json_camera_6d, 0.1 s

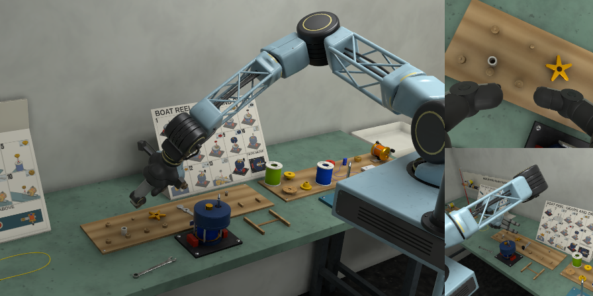R -210 140 1663, -43 63 65, 59 -35 73, 31, tips 0 -29 158, 30 120 161, 0 26 160, -30 124 158. Base. Camera 926, 7 -91 -40
{"arm": {"position": [-0.210, 0.140, 1.663], "rotation": [-0.690, -0.689, 0.221, 0.585, -0.352, 0.730], "gripper": 0.031, "thumb": [0.000, -0.029, 0.158], "index": [0.030, 0.120, 0.161], "middle": [0.000, 0.026, 0.160], "ring": [-0.030, 0.124, 0.158]}, "base": [0.000, 0.000, 0.000]}

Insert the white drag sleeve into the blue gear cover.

{"arm": {"position": [-0.247, 0.149, 1.664], "rotation": [-0.524, -0.757, 0.391, 0.797, -0.273, 0.539], "gripper": 0.031, "thumb": [0.000, -0.028, 0.158], "index": [0.030, 0.125, 0.157], "middle": [0.000, 0.026, 0.160], "ring": [-0.030, 0.125, 0.157]}, "base": [0.000, 0.000, 0.000]}
